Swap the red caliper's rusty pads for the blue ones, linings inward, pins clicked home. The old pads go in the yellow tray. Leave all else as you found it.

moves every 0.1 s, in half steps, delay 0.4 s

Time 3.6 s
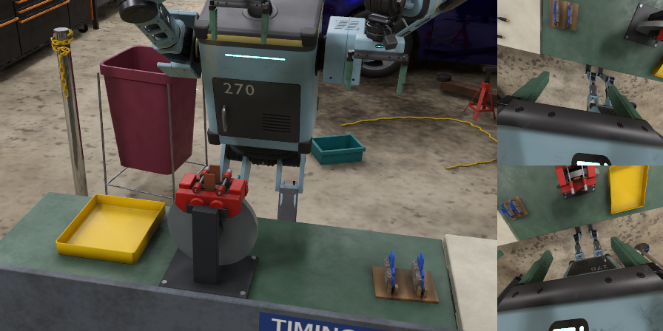C528 R494594594500600500402500518110e430575617 L576621580500600499402500518110e630568636

E497508
E490531
E482557
E477573
E479567
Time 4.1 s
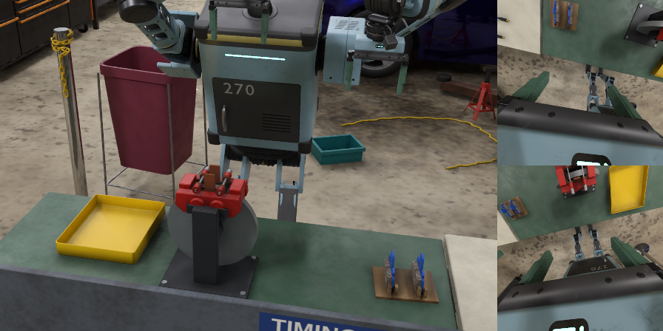C528 R494594594500600500402500518110e430575617 L576621580500600499402500518110e630568636

E486544
hold
hold
hold
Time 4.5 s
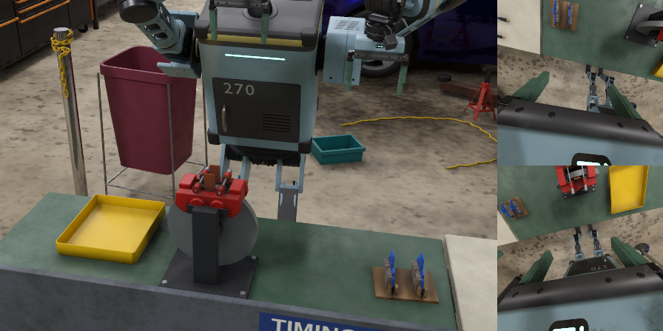C528 R494594594500600500402500518110e430575617 L576621580500600499402500518110e630568636

hold
hold
hold
hold
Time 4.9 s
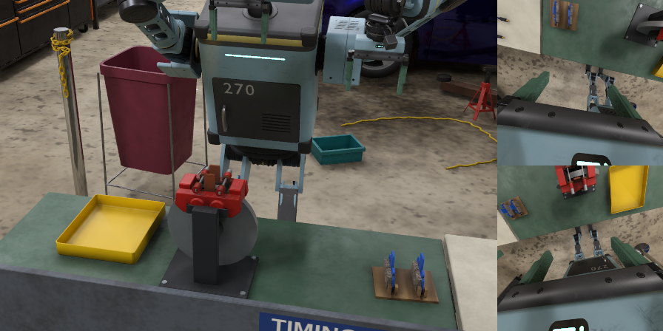C528 R494594594500600500402500518110e430575617 L576621580500600499402500518110e630568636

L506498497
L517496493496496503500
L532496486494492503500
L547496481493490503500
L561496476491488506500e531528523
L574498474491486508500e536536528
L588502471489484508500e540548527
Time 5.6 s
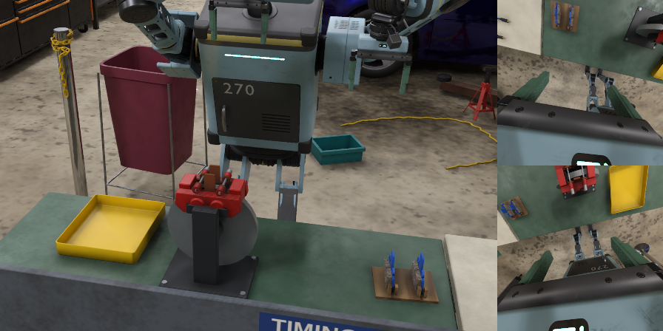C528 R494594594500600500402500518110e430575617 L578620579499600497401499516110e631569637

L596512472489482508500e543560524
L601524473491482508500e544570520
L601538475494482509500e541578515
L597552474496484509500
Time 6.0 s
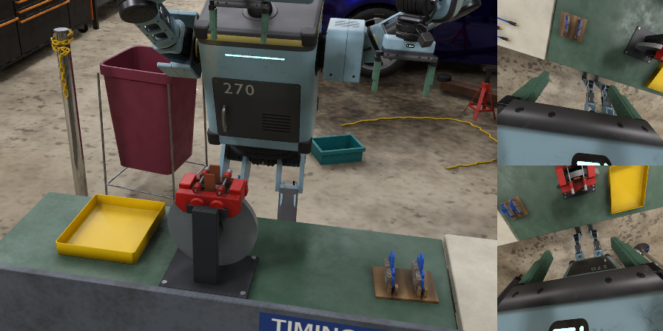C528 R494594594500600500402500518110e430575617 L593620574494599491400495507110e638575641

L591568473500486508500
L576580469501490508500e522594486
L559590467503492506500e514596477
L540596464507496503500e505596462
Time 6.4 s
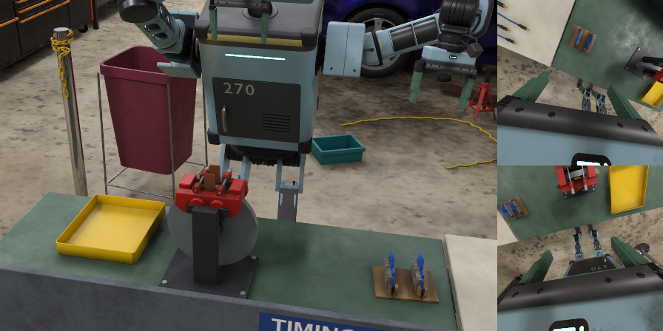C528 R494594594500600500402500518110e430575617 L614626568489598484401488494110e647590646

L521596459508502500500e497588452
L502594457508506500500
L483588452509508496500e476572437
L473578452509510494500e469562433
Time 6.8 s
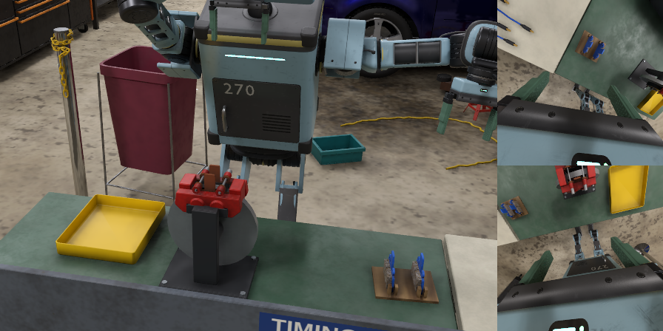C528 R494594594500600500402500518110e430575617 L630646560484598485403482487110e652616641

L464564452507514493500e465548433
L459552453506516489500e464532438
L457540455506516487500e462522440
L460528459504514487500e464516448
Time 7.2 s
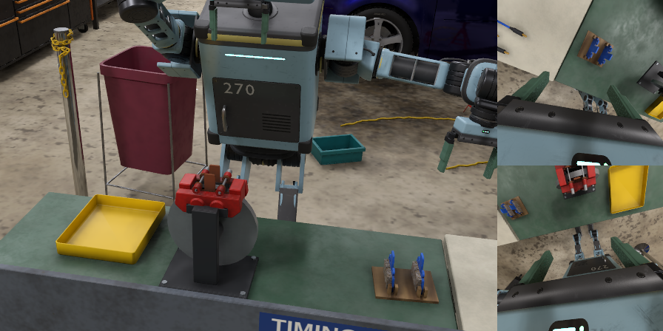C528 R494594594500600500402500518110e430575617 L628663551484598492402484491110e649628631

L463520466502512489500e467510455
L468514471502510489500e471506463
L475508476500508492500e476502470
L481504483501506494500
